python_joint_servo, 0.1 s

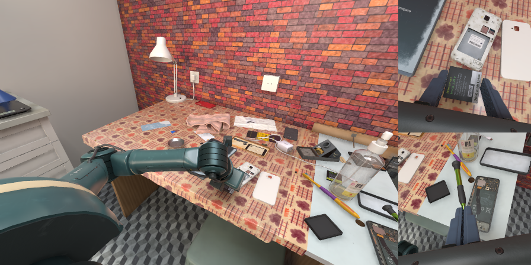R joints 63 77 -62 131 -110 53 24, 452 -222 123, 58 39 -71, 55 -84 -1, 1. L joints 53 50 -60 127 -140 91 63, 466 191 49, 55 2 -84, -1 -100 -3, 54. Torso joints 253. Base. Head 35 30. Camera 103 52 455, 71 49 -51, 57 -82 0
right.servo_j([1.103, 1.343, -1.088, 2.284, -1.916, 0.926, 0.420])
right.gripper.move(0.001)
left.servo_j([0.929, 0.865, -1.047, 2.210, -2.438, 1.589, 1.105])
left.gripper.move(0.054)
torso.move(0.253)
base.move(0.000, 0.000, 0.000)
head.move(0.611, 0.532)

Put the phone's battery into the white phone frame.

right.servo_j([1.103, 1.343, -1.087, 2.284, -1.915, 0.925, 0.420])
right.gripper.move(0.000)
left.servo_j([0.979, 0.902, -1.026, 2.161, -2.259, 1.519, 0.845])
left.gripper.move(0.050)
